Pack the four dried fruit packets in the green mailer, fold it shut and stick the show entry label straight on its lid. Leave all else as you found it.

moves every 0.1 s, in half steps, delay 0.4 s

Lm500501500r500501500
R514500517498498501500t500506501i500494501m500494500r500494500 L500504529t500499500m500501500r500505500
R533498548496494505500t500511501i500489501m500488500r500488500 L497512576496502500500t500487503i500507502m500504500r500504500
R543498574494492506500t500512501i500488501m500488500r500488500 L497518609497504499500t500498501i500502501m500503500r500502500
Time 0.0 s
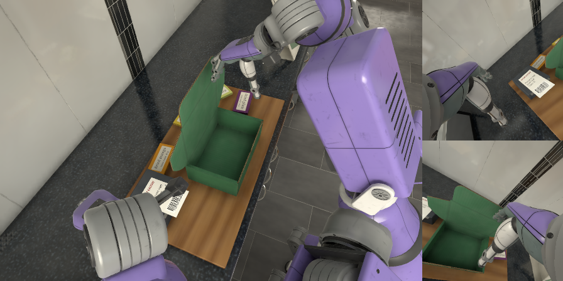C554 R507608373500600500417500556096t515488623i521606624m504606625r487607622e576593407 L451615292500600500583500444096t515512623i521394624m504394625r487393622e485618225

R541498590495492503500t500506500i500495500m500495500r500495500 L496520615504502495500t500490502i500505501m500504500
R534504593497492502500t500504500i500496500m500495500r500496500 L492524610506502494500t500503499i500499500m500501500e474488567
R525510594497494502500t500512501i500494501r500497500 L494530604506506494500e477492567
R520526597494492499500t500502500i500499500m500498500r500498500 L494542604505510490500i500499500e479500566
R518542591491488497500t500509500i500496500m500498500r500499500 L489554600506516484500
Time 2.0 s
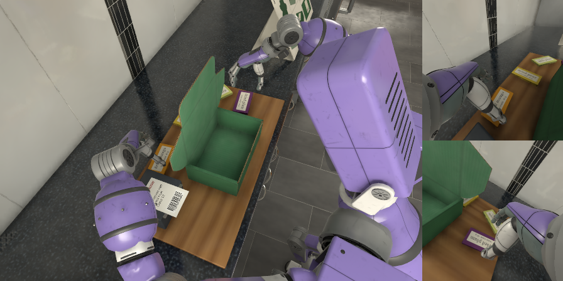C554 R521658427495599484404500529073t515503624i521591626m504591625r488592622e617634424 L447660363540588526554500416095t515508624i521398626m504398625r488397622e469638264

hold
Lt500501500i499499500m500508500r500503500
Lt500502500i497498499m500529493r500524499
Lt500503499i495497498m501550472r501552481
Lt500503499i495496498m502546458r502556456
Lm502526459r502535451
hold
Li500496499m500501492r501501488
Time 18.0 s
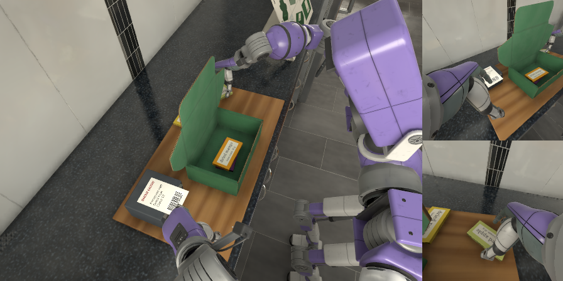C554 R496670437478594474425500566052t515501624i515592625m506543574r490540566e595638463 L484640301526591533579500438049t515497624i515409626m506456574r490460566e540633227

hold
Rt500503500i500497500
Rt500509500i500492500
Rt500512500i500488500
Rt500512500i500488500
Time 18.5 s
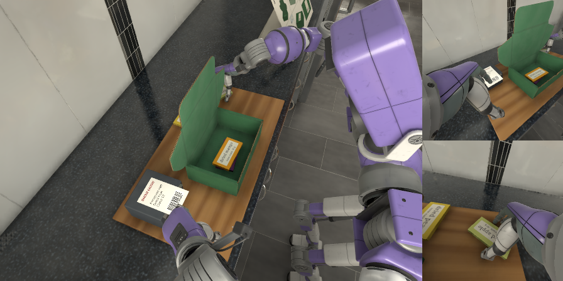C554 R496675436478594474425500566052t515501624i515592625m506543574r490540566e594639463 L484640301526591533579500438049t515497624i515409626m506456574r490460566e540633227

Rt500511500i500488500
Rt500499500i500499500
Rt500506500i500493500m500500499r500500499
Rt500513499i501487499m500500497r500500497
Rt501518498i502483498
Rm500500497r500500497
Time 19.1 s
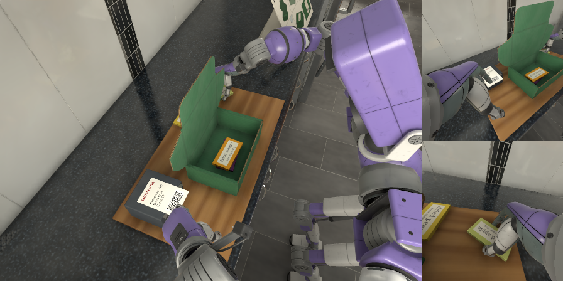C554 R496674436478594474425500566036t515511625i515581626m506543574r490540566e594639463 L484640301526591533579500438049t515497624i515409626m506456574r490460566e540633227

Rt501518498i502481497m500500497r500500497
Ri501481497m500500497
Rm500500497r500500497
R502496502m500500497
R512470508501494506500t501518497m500500497r500501497
R523440514504488511500
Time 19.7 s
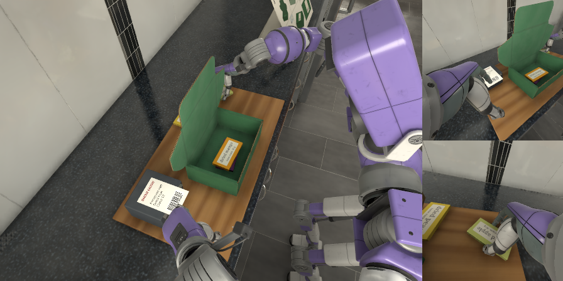C554 R496675436478594474425500566034t515513625i516580626m506543570r490541562e594639463 L484640301526591533579500438049t515497624i515409626m506456574r490460566e540633227

R537432502500484510500m500501497r500501498
R548438484496484503500
R558444465495486497500
R567454449496488493500m500501499r500501499
R564460434498488492500
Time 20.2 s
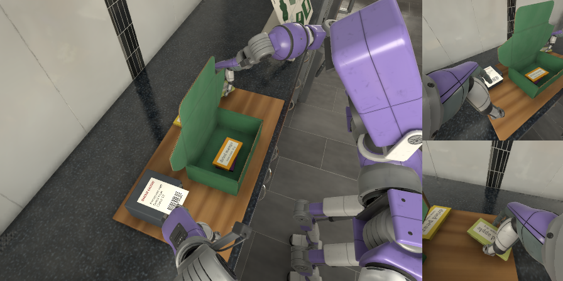C554 R498668437475593475422496562034t515513624i515580626m506543565r490541557e599638464 L484640301526591533579500438049t515497624i515409626m506456574r490460566e540633227

R554466424500488492500
R533474413503488493500e461482498 Le500500498
R513482403505488495500e433478493
R497490398505488497500e412478490
R487494398505490497500e398476480
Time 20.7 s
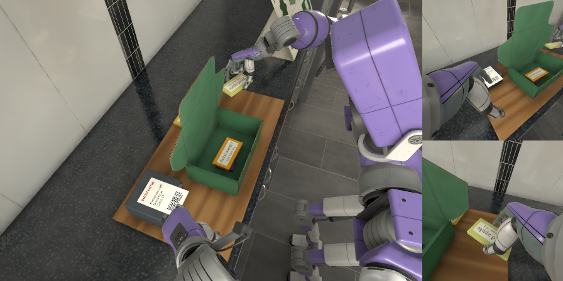C554 R514654426480593469415499552035t515513624i515580626m506545563r490543556e607635464 L484640301526591533579500438049t515497624i515409626m506456574r490460566e540633227

R481496398504490499500 Le502496498
R477500399504488499500
R471504398502488500500
R464512407500490500500
R459524421496490501500
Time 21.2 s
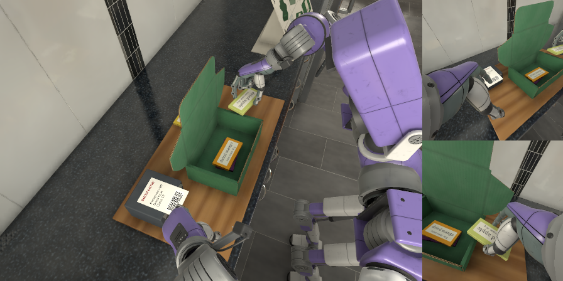C554 R517649401486595472410500543035t515513624i515580626m506545563r490543556e589629461 L484640301526591533579500438049t515497624i515409626m506456574r490460566e539634227

R458536435494490501500
R466556456494492501500
R475570470494494501500e482540491
R489564486e496530501
R497546496498500502500t501514499i501486498e500524502
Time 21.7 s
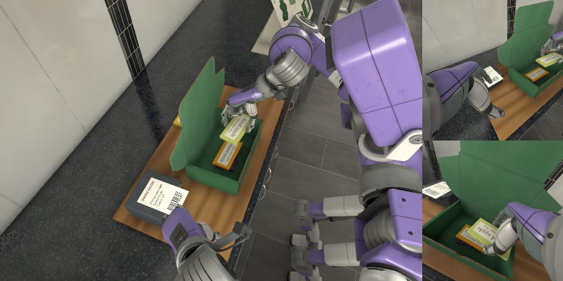C554 R510651377490595472406500534035t515513624i515580626m506545563r490543556e562626449 L484640301526591533579500438049t515497624i515409626m506456574r490460566e540633227

R500524500498500502500t500505500i500495500
R500508500t500499500i500501500
Rt500499500
Rt500499500i500502500
Rt500498500i500502500
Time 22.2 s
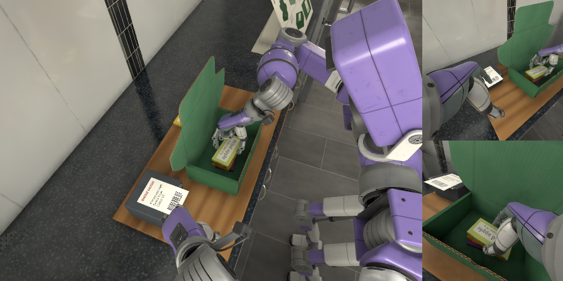C554 R503667367490594468404500529035t515513624i515580626m506545563r490543556e556634446 L484640301526591533579500438049t515497624i515409626m506456574r490460566e540633227

Rt500495500i500506500m500499502r500499502
Rt500494500i500507500m500499506r500499505
Ri500505500m500498507r500499505
Rm500499507r500499506
Rm500500505r500499505
Rm500501504r500499504
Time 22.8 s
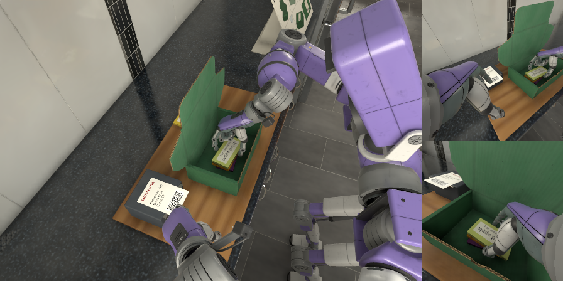C554 R503668367490594467404500529043t514507624i515586626m506544564r490542557e557635447 L484640301526591533579500438049t515497624i515409626m506456574r490460566e540634227

R500494500t500496500i500504500
R502468502i500505500r500500501
R505440505500498500500r500500501
R513426516500496502500
R525420532501494504500
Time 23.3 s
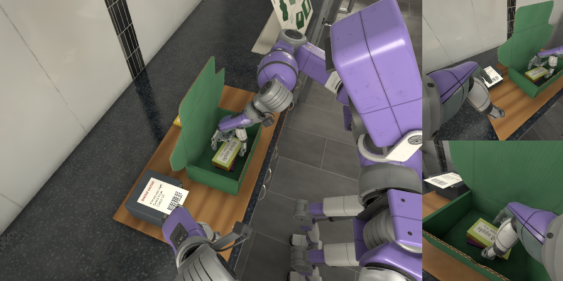C554 R503668367490594467404500529048t515504624i515590626m506544573r490540565e557635447 L484640301526591533579500438049t515497624i515409626m506456574r490460566e540634227

R540428553498494509500e570472543
R550444571496494511500
R551468588494494509500
R545490597491494508500
R540506604491496504500
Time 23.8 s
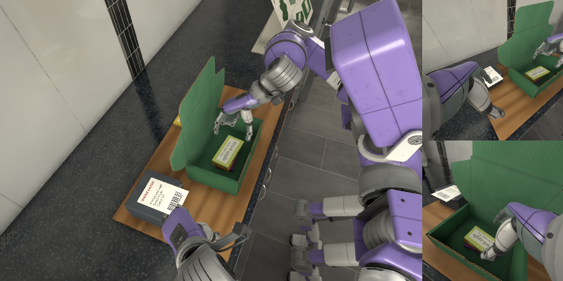C554 R507651372489594467403497526054t515500624i515594626m506544574r490540566e561628449 L484640301526591534579500438049t515497624i515409626m506456574r490460566e540634227

R534518603492496502500
R517524601494494499500
R500526598494490499500
R472522583498482498500
R445518569501472496500 L498500500
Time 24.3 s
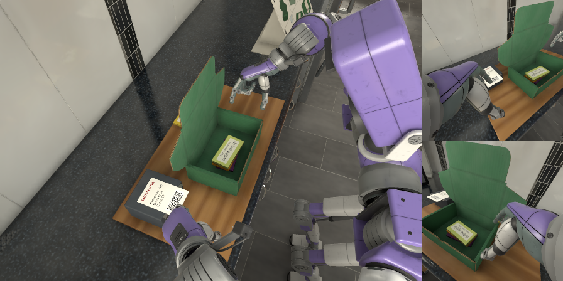C554 R519646397483590460403492522054t515500624i515594626m506544574r490540566e595632463 L484640301526591534579500438049t515497624i515409626m506456574r490460566e540634227

R414512548505464493500e407504503
R394506528509460494500e372498494
R386502511511456496500e352500477
R385504497510456498500e351500461
R388508482507454496500
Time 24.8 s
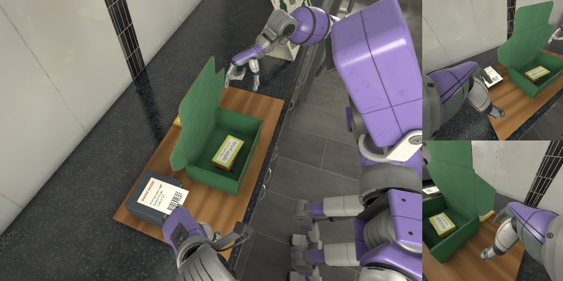C554 R513652420493589455400495505054t515500624i515594626m506544574r490540566e610636464 L484640301526591533579500438049t515497624i515409626m506456574r490460566e540634227

R397510466505454497500
R410516441504454497500
R428524427504458499500
R449532431507468505500
R469538447509478512500
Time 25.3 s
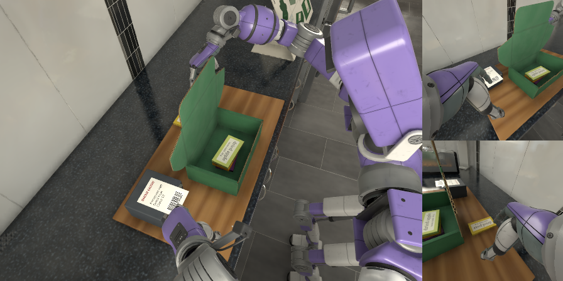C554 R484653421515591462407500463054t515500624i515594626m506544574r490540566e572635456 L484640301526591533579500438049t516497624i515409626m506456574r490460566e539634227

R482538471508486511500
R487530486505492503500
R493518493
hold
hold
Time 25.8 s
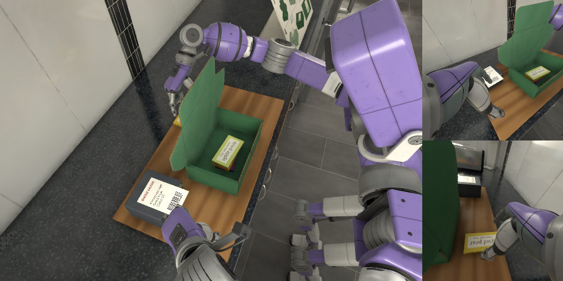C554 R469662406522594472423499436054t515500624i515594626m506544574r490540566e547636437 L484640301526591533579500438049t515497624i515409626m506456574r490460566e539634227

hold
R502518498
R505536497e509514512
R505536497
R505528497
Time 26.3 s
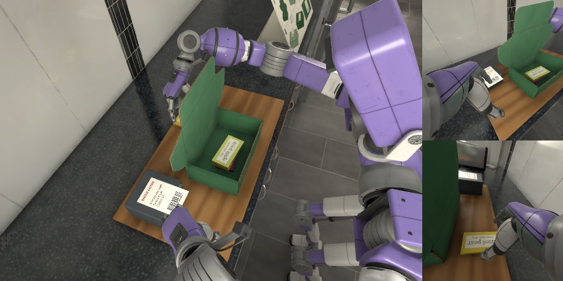C554 R468665405523594474424500435054t515500624i515594626m506544574r490540566e545637435 L484640301526591533579500438049t515497624i515409626m506456574r490460566e539634227

R503524495
R502520498
R502512500
hold
hold
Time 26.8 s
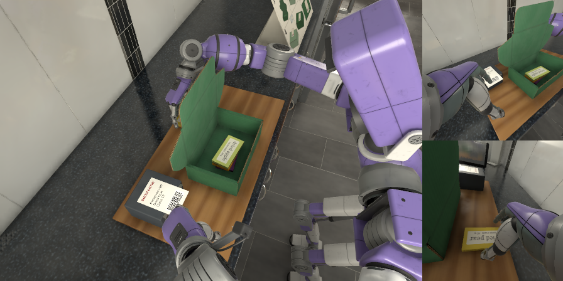C554 R469672404522594474424500435054t515500624i515594626m506544574r490540566e547641437 L484640301526591533579500438049t515497624i515409626m506456574r490460566e540633227

Rt500502500i500499500
Rt500508500i500493500
Rt500512500i500490500
Rt500511500i500490500
Rt500511500i500490500
Rt500499500i500501500
Rt501505500i501494500m500500499r500500499
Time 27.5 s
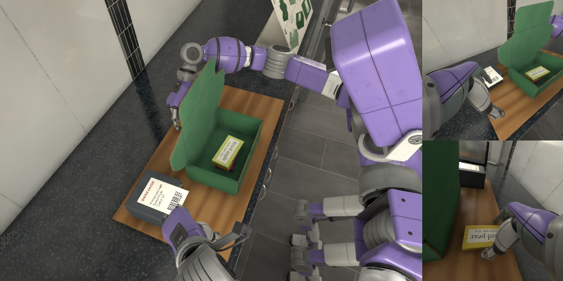C554 R469675404522594474424500435053t515501624i515593626m506544574r490540566e547642437 L484640301526591533579500438049t515497624i515409626m506456574r490460566e540633227

Rt501512499i501489499m500500497r500500497
Rt501516498i501484498
Rt501516498m500500497r500500497
Rt501519497i501483498m500500497r500500497
Rt501519497i502482498m500500497
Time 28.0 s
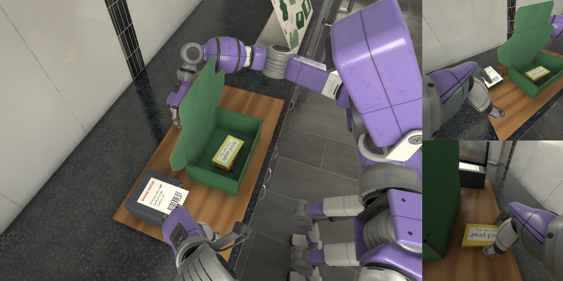C554 R469675404522594474424500435038t514511625i515584626m506544574r490540566e547642437 L484640301526591533579500438049t515497624i515409626m506456574r490460566e540633227

Rm500500497r500500497
R500494500m500500497
R499468504500498500500m500500497r500501497
R502440512502498502500
R519438531506500501500m500500497r500501498
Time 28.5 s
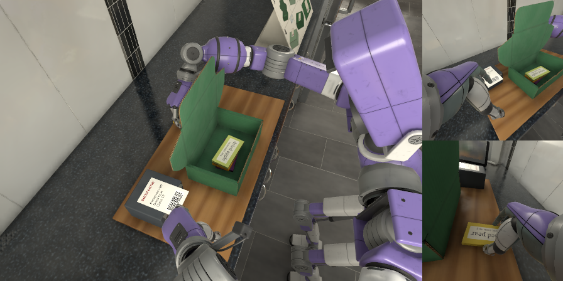C554 R469675404522594474424500435035t515514624i515581625m506544569r490540561e547642437 L484640301526591533579500438049t515497624i515409626m506456574r490460566e540633227

R537454552508502500500
R551466569506504501500m500501498r500501499e549482549
R561468577506504501500e562484554
R571468577506504501500
R577470568504504501500
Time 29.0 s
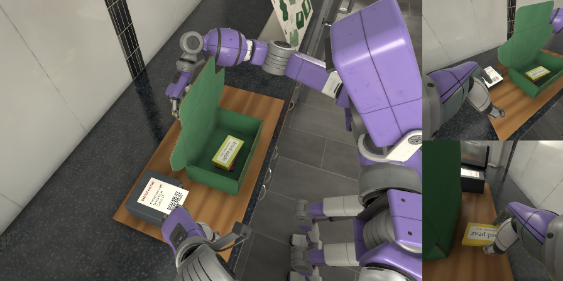C554 R471665407522595477425501434034t515514624i515582625m506544564r490541557e548637438 L484640301526591533579500438049t515497624i515409626m506456574r490460566e540633227

R585470554507504505500
R596472537511504506500
R603472515511504506500
R610472498513502505500e605492535
R608474478514500507500
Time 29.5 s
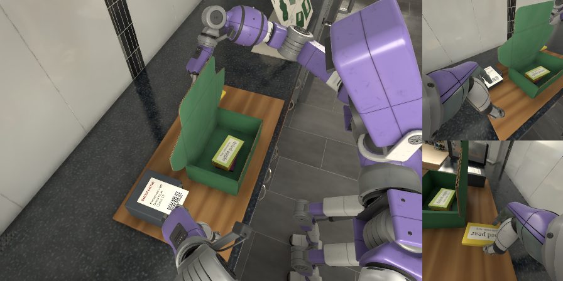C554 R488656426520596481422504437035t515514624i515582625m506545562r490542556e565634452 L484640301526591534579500438049t515497624i515409626m506456574r490460566e540634227

R598476459514500507500
R573476440514496507500
R546476425512490508500
R510478412507486507500
R483480397506482507500e434480487
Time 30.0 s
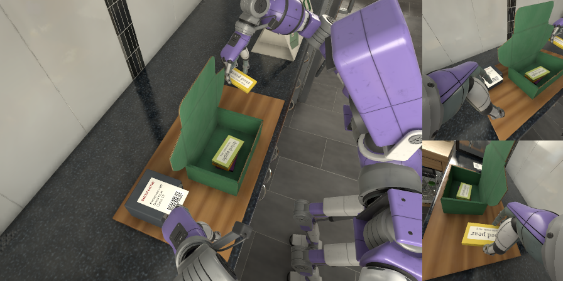C554 R513650430513599492420506440035t515514624i515582625m506545562r490542556e592633463 L484640301526591534579500438049t515497624i515409626m506456574r490460566e540633227

R462482397504480507500
R451484400501480506500
R445490403499480504500
R444498405499482504500
R442508408496484503500e419490453
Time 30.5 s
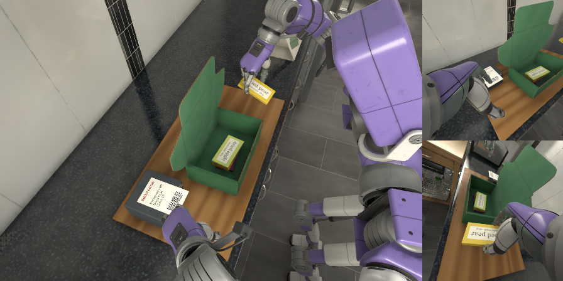C554 R525643409504600505425506434035t515514624i515582625m506545562r490542556e591630462 L484640301526591533579500438049t515497624i515409626m506456574r490460566e540633227

R443518412494486501500
R452538426492492500500
R461562441491496498500
R474578463494498499500
R485586479496498501500
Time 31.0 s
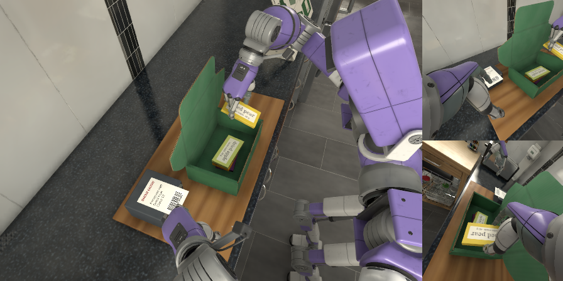C554 R510641382500600505438504422035t515514624i515582625m506545562r490542556e565626451 L484640301526591533579500438049t515497624i515409626m506456574r490460566e540633227

R494572491e503534505
R500554498500498502500t500513499i501486499r500501499e505520505
R502528500t500505500i500495500r500501500
Rt500499500i500501500r500499500
Rt500498500i500502500r500499501
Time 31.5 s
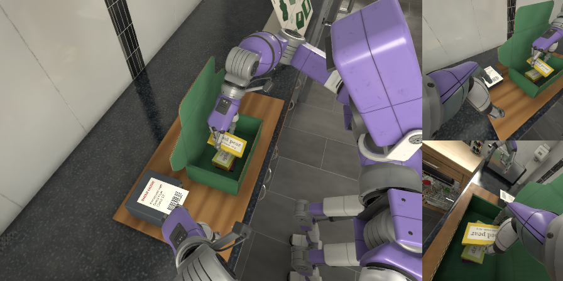C554 R500658368501600500442500419035t515514624i515582625m506545562r490542556e554634445 L484640301526591533579500438049t515497624i515409626m506456574r490460566e540633227

Rt500498500i500503500
Rt500498500i500503500
Rt500494500i500506500m500499502r500500501
Rt500493500m500499506r500499505
Rr500499505
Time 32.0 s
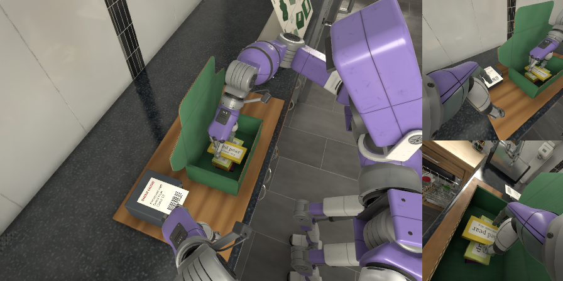C554 R500665368500600500443500418037t515512624i515583626m506545562r490542556e555637445 L484640301526591533579500438049t515497624i515409626m506456574r490460566e540633227

Rm500500506r500499506
Rm500500506r500499505
hold
R498494500m500500503
R498466500
R500436500
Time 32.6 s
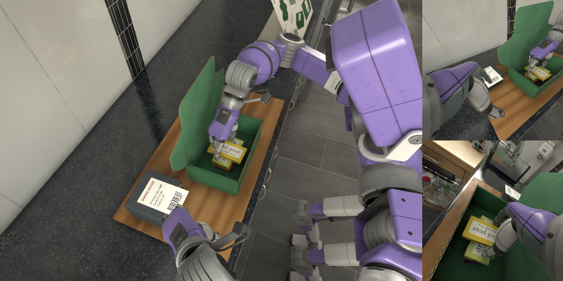C554 R500665368500600500443500418047t515505624i515589626m506544569r490541562e555637445 L484640301526591533579500438049t515497624i515409626m506456574r490460566e540633227

R500424500
R500426500
R500452500
hold
R500498500
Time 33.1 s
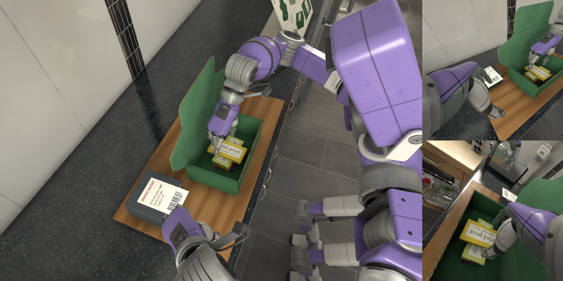C554 R500658368500600500443500418047t515504624i515589626m506544574r490540566e554634445 L484640301526591533579500438049t515497624i515409626m506456574r490460566e540633227

hold
B499500499
B493503495
B481509488
B467515479
B456520472
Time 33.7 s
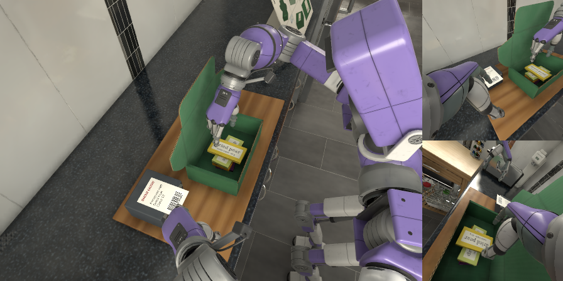C554 R500648368500600500443500418047t515504624i515589626m506544574r490540566e553629443 L484640301526591533579500438049t515497624i515409626m506456574r490460566e540633227

B449523468
B447524467
B450523468
B457520472
B468515479
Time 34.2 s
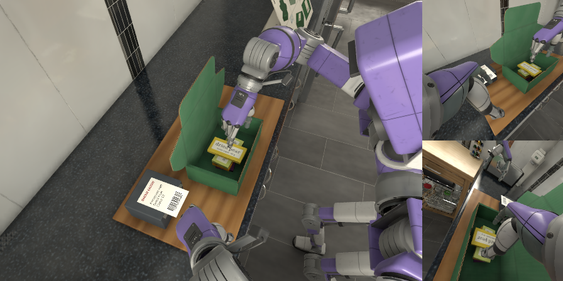C554 R513648366500600500438500421047t515504624i515589626m506544574r490540566e570629438 L493640300528591532575500434049t515497624i515409626m506456574r490460566e544633223

B481508487
hold
hold
hold
hold
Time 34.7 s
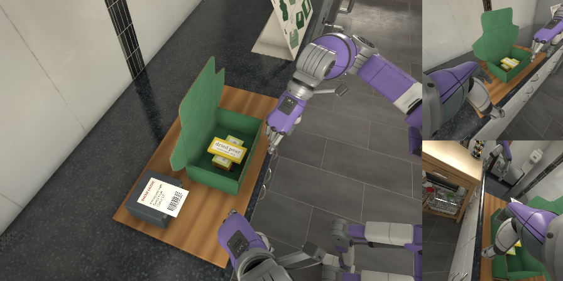C554 R539647359500600500430500429047t515504624i515589626m506544574r490540566e603629424 L512639295531591529567501426049t516497624i515409626m506456574r490460566e554633214

hold
hold
hold
R476466520496510501500 L465482516508486493500t500499500
R453432538491524504500t500506500i500494500 L431464532516472485500t500493500i500506500
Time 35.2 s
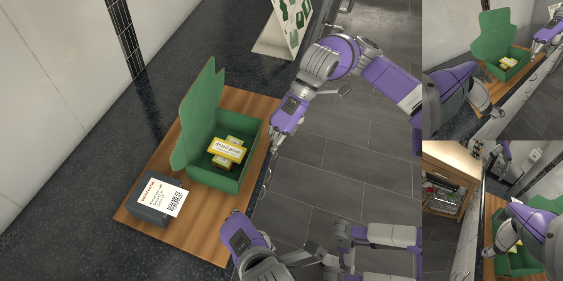C554 R540648359500600500429500429047t515504624i515589626m506544574r490540566e605629424 L513640296531591528567500425049t515497624i515409626m506456574r490460566e554633214

R441416541489536504500t500511500i500489500 L416458542521466483500t500488500i500511500
R442416532491544504500t500511500i500489500 L416462542524466484500t500488500i500511500
R442410528490548502500t500510500i500489500e484440472 L415464541524466486500t500489500i500511500
R443414525490548502500t500509500i500488500 L417468540525468488500t500491500i500512500e471490542
R438412529491550504500t500509500i500494500 L415474545526466490500t500491500i500512500e473490541
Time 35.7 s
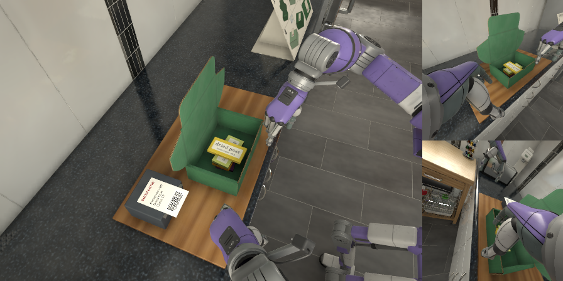C554 R535640363499600497423497436046t515505624i515588626m506544574r490540566e605626423 L506636300533587537574500433047t516495624i515411626m506456574r490460566e550633218

R437416532490550506500t500508500i500494500 L416480549527466491500t500492500i500506500
R434422533490552508500t500502499i500494499 L422484546525470492500t500500499i500503499
R430424535493552509500t500501500i500497500 L430484541523472493500t500494499i501509498m500500499r500500499
R428434535496550510500t500502499i500497499 L445490531517476493500t500498500i500502500m500500501r501500500
R428444535498544512500t501509498i501492498m500500499r500500499 L461496522511482496500t500495499i500504499m500500499r500500499
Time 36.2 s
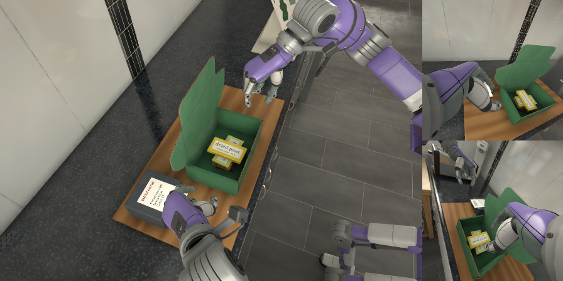C554 R519617371494599488404491474021t515522625i515570626m506544574r490540566e600612415 L483626313529571564591500458020t515479624i515430626m506456574r490460566e542631231

R433458531500538511500t500499500i500499500m500500501r500500501 L479498513506490500500t499501501i499497501m500500501r500500501
R441476526502532510500t500504499i500496499m500500499r500500499 L493500505t499500501
R457494515503524507500t499498501i499505501m500500501r500500501
R473506509501516504500t500499501
R487508505
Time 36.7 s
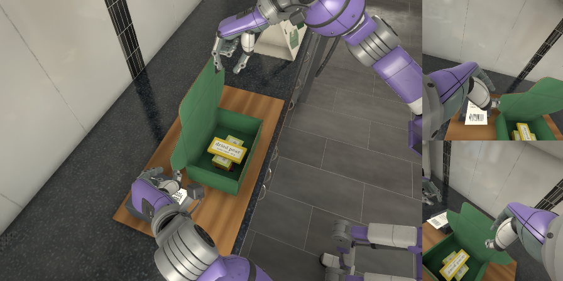C554 R500598381481597487403484520011t515528623i516564625m506544574r490540566e592599398 L466622323518557580598499479011t516472624i516436625m506457574r490460566e537631241

hold
hold
hold
hold
hold
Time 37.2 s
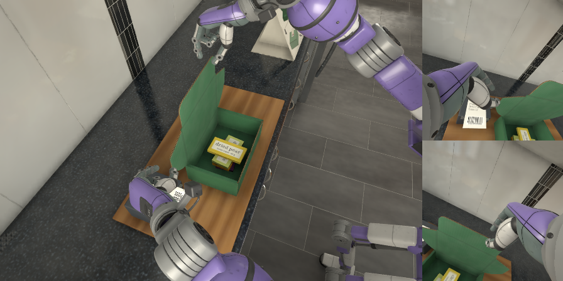C554 R491596385475596491410480538012t515528624i515565625m506544574r490540566e587597385 L465622324516556581598500481012t515472625i515434626m506457575r490460566e537631242

R498500501
hold
hold
hold
R497520497
R493540494
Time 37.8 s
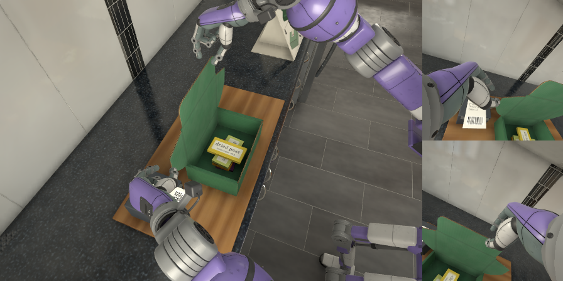C554 R490596385475596492410479538013t515527624i515566625m506544574r490540566e587597386 L465622324516556581598500481012t515472625i515434626m506457575r490460566e537631241

R492544497
R493534499t500504500i500498500
R495516498t500506500i500496500e503502507
R499506498i500495500
Rt500505500i500495500
